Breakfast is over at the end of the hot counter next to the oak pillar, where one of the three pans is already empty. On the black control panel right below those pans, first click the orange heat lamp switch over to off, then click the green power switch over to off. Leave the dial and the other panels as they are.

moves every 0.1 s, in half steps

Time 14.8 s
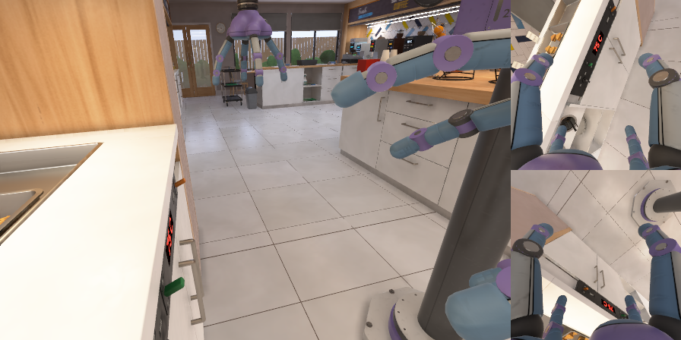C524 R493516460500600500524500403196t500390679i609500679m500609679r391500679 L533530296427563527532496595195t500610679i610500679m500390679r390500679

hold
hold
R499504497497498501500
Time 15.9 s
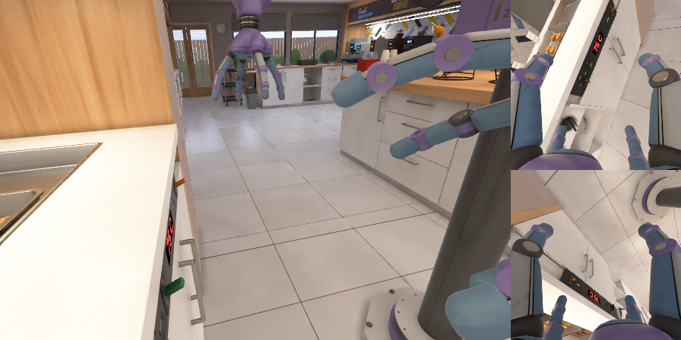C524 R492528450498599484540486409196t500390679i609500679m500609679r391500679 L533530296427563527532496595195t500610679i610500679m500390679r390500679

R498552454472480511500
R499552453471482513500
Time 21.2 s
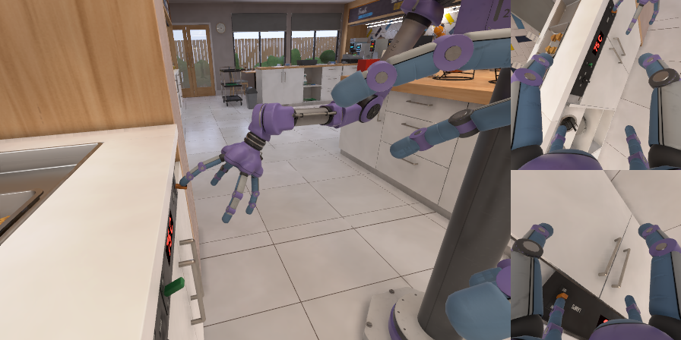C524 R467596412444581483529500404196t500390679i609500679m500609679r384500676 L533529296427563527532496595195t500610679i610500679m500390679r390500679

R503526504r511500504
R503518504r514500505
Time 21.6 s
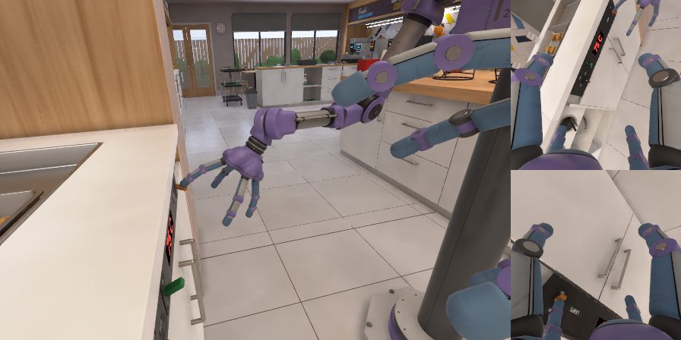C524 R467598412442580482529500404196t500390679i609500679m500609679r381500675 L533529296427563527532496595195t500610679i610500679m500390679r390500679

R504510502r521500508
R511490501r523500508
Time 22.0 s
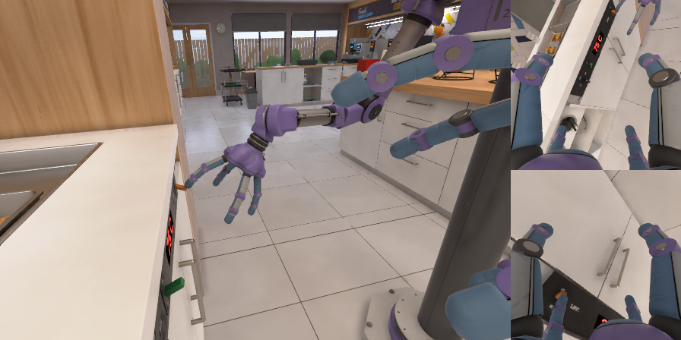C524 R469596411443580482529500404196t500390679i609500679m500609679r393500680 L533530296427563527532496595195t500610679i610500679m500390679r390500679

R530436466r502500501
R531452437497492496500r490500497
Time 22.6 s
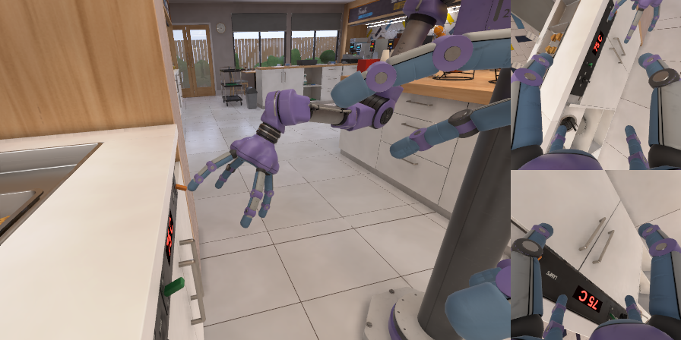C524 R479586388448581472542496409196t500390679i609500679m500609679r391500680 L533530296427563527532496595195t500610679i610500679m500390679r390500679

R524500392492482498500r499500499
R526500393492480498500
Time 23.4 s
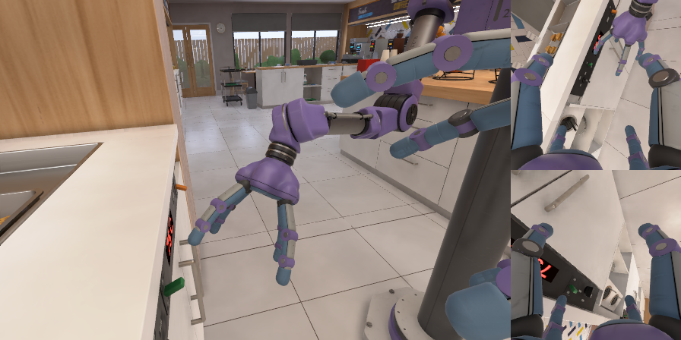C524 R489586343460578452564487424196t500390679i609500679m500609679r390500679 L533529296427563527532496595195t500610679i610500679m500390679r390500679

R485506435
R482516451
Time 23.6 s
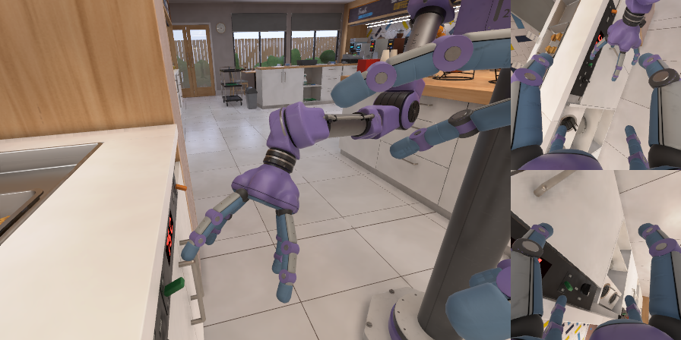C524 R488586337460578451565486425196t500390679i609500679m500609679r390500679 L533530296427563527532496595195t500610679i610500679m500390679r390500679

R485524463
R491532482
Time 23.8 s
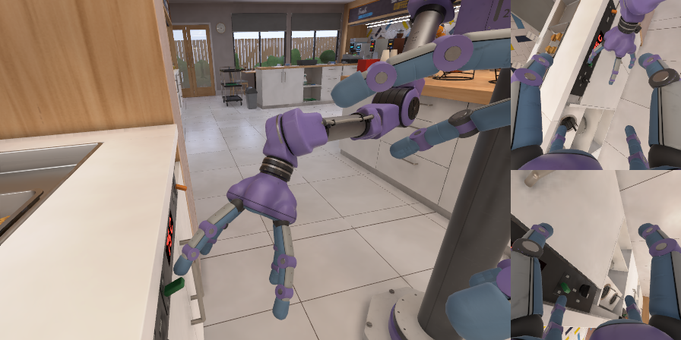C524 R486588332460578451565486425196t500390679i609500679m500609679r390500679 L533530296427563527532496595195t500610679i610500679m500390679r390500679

R498536495
R501540503
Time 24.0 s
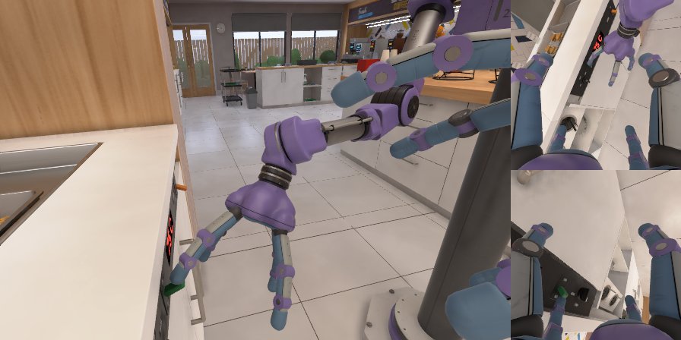C524 R485591330460577451565486425196t500390679i609500679m500609679r388500678 L533530296427563527532496595195t500610679i610500679m500390679r390500679

R503544504r504500502
R503542504
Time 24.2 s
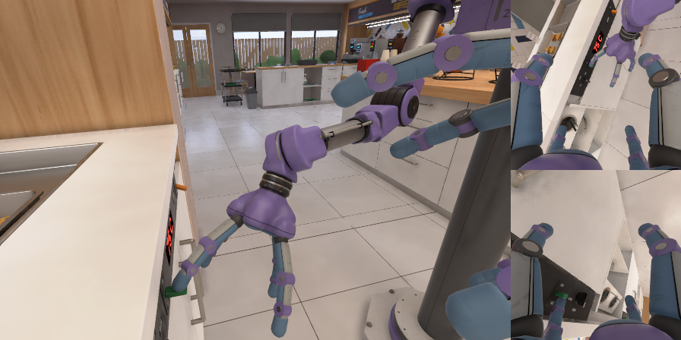C524 R485596330460577450565486425196t500390679i609500679m500609679r386501677 L533529296427563527532496595195t500610679i610500679m500390679r390500679

R503538504r506499503
R503524504r508499504
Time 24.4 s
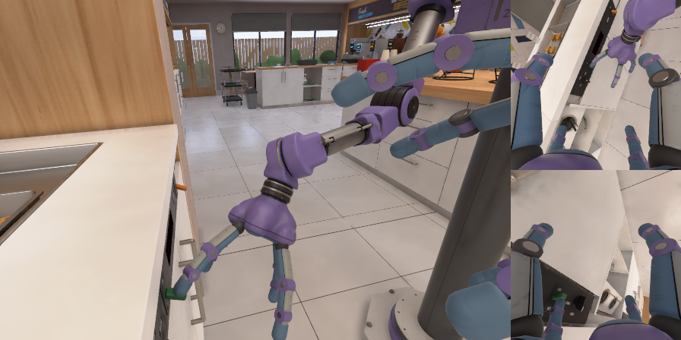C524 R485599330459576450565486425196t500390679i609500679m500609679r383501676 L533529296427563527532496595195t500610679i610500679m500390679r390500679

Rr511499505
R499514502r515498506
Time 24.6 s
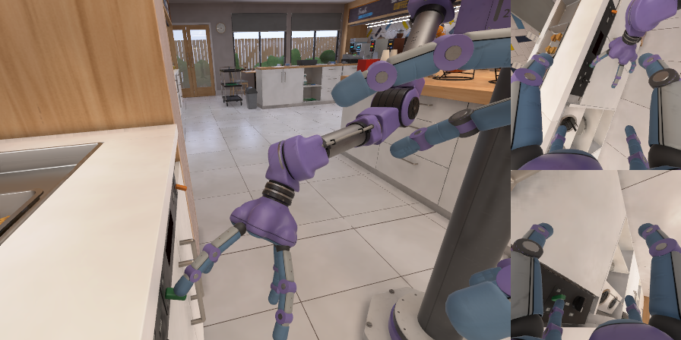C524 R486599331458575449565486425196t500390679i609500679m500609679r381501675 L533529296427563527532496595195t500610679i610500679m500390679r390500679

Rr517498506
Rr519498507
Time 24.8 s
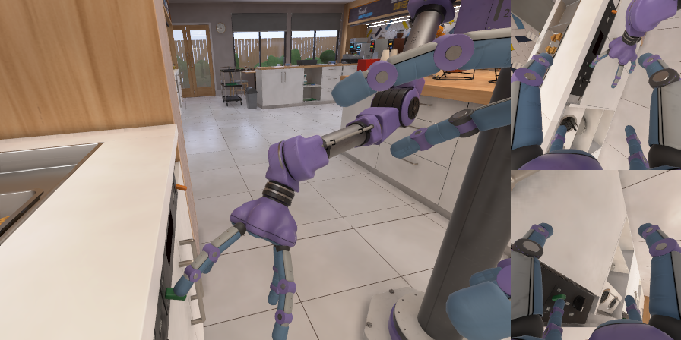C524 R485599330458575449565486425196t500390679i609500679m500609679r382501676 L533529296427563527532496595195t500610679i610500679m500390679r390500679

R503512504r519498507
R506496510r520498507
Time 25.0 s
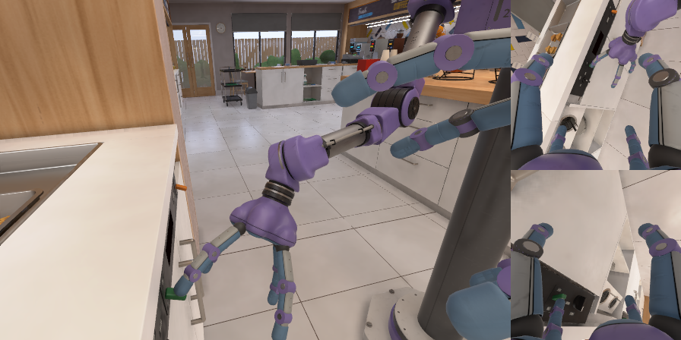C524 R485599330458575449565486425196t500390679i609500679m500609679r383501676 L533529296427563527532496595195t500610679i610500679m500390679r390500679

R512478517r522497507
R516462526r519497506
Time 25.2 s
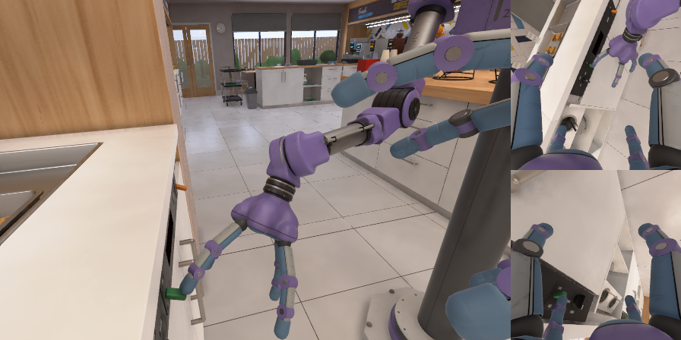C524 R487597332459576450565486425196t500390679i609500679m500609679r395500680 L533530296427563527532496595195t500610679i610500679m500390679r390500679

R522450533
R532450549r492501498
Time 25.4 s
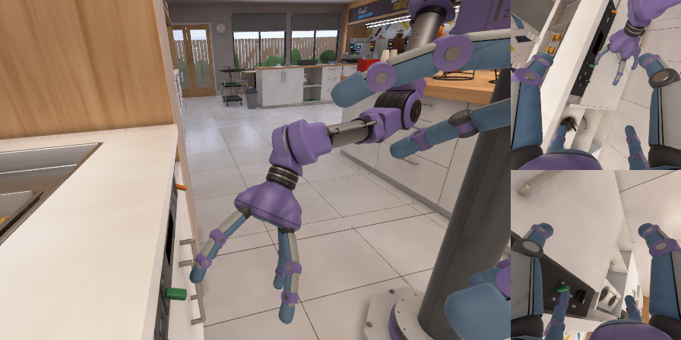C524 R489592335460577451565486425196t500390679i609500679m500609679r405498683 L533530296427563527532496595195t500610679i610500679m500390679r390500679

R542454565r487502496
R546458574r487502496
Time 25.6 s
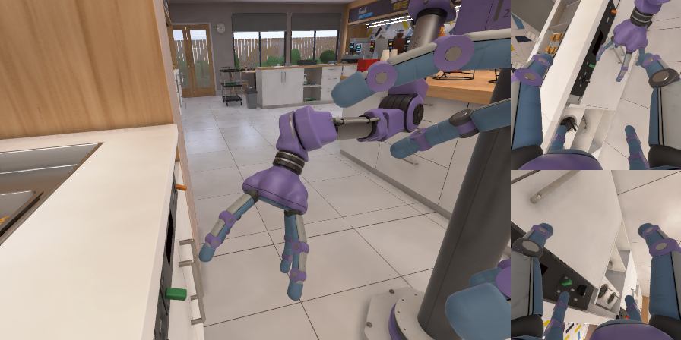C524 R492588340460577451565486425196t500390679i609500679m500609679r400499682 L533530296427563527532496595195t500610679i610500679m500390679r390500679

R548458575
R547458572r497500499
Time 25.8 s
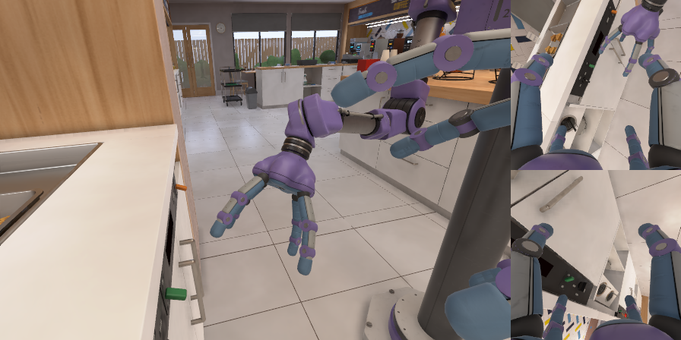C524 R498583350460577451565486425196t500390679i609500679m500609679r391500679 L533530296427563527532496595195t500610679i610500679m500390679r390500679

R544462569
R535470555
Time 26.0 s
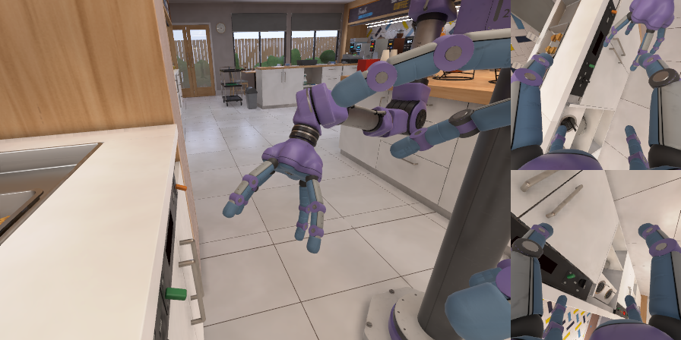C524 R502579355460577451565486425196t500390679i609500679m500609679r391500679 L533529296427563527532496595195t500610679i610500679m500390679r390500679

R524480537
R513490520
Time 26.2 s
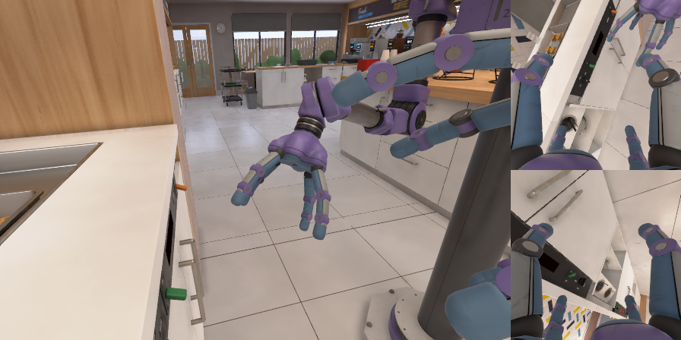C524 R505576360460577451565486425196t500390679i609500679m500609679r391500679 L533529296427563527532496595195t500610679i610500679m500390679r390500679

hold
hold
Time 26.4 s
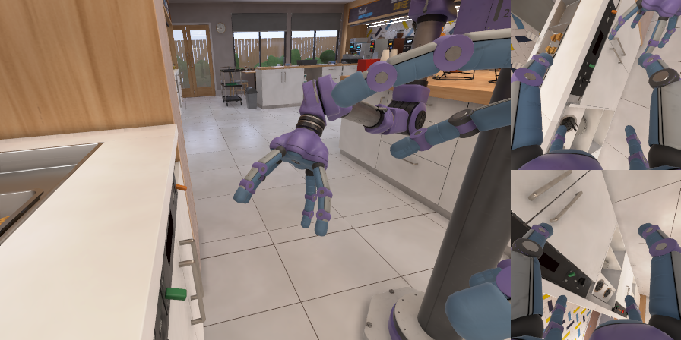C524 R507576362460577451565486425196t500390679i609500679m500609679r391500679 L533529296427563527532496595195t500610679i610500679m500390679r390500679

hold
R500498500
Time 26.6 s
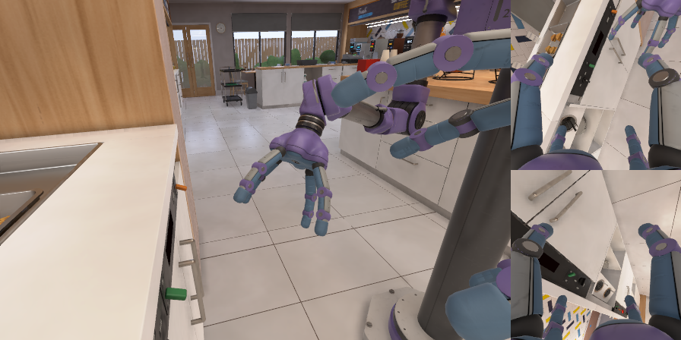C524 R506576362460577451565486425196t500390679i609500679m500609679r391500679 L533530296427563527532496595195t500610679i610500679m500390679r390500679

hold
hold
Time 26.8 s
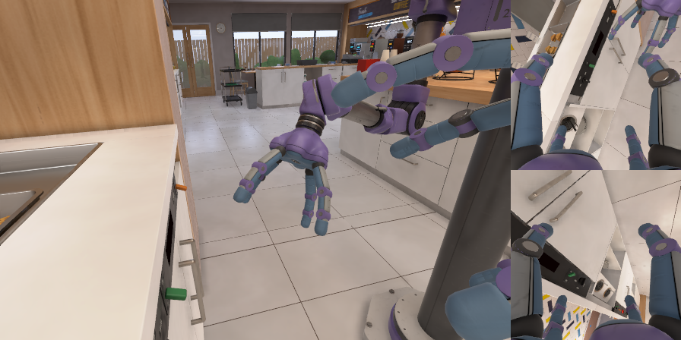C524 R506576362460578451565486425196t500390679i609500679m500609679r391500679 L533530296427563527532496595195t500610679i610500679m500390679r390500679

hold
hold
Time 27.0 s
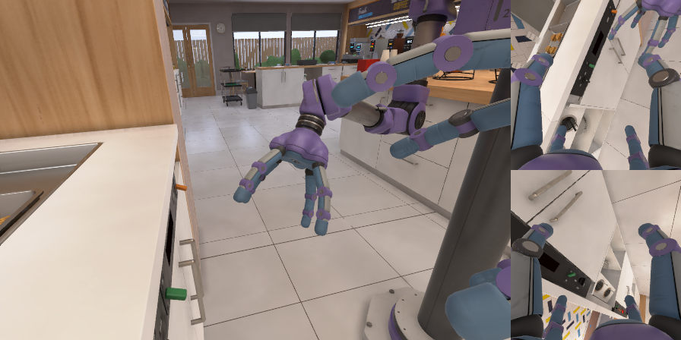C524 R506576362460578451565486425196t500390679i609500679m500609679r391500679 L533530296427563527532496595195t500610679i610500679m500390679r390500679

hold
hold
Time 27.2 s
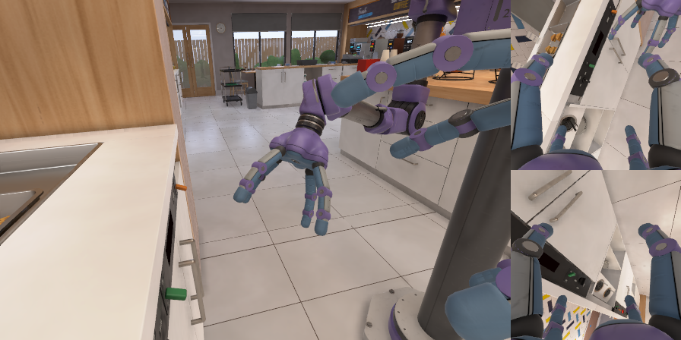C524 R506576362460578451565486425196t500390679i609500679m500609679r391500679 L533530296427563527532496595195t500610679i610500679m500390679r390500679

hold
hold
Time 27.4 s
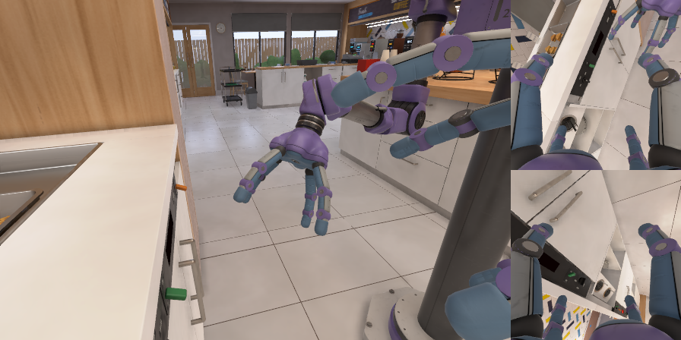C524 R506576362460578451565486425196t500390679i609500679m500609679r391500679 L533530296427563527532496595195t500610679i610500679m500390679r390500679

hold
hold
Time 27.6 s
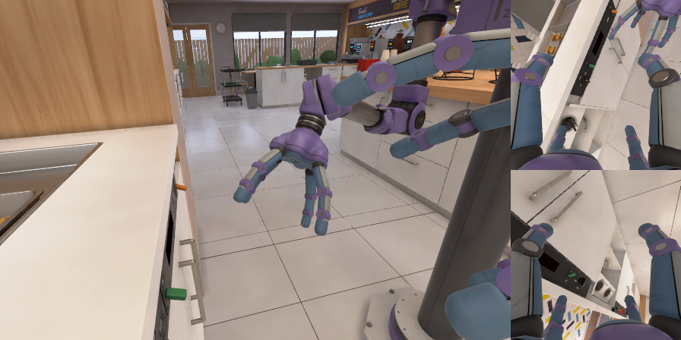C524 R506576362460578451565486425196t500390679i609500679m500609679r391500679 L533530296427563527532496595195t500610679i610500679m500390679r390500679

done
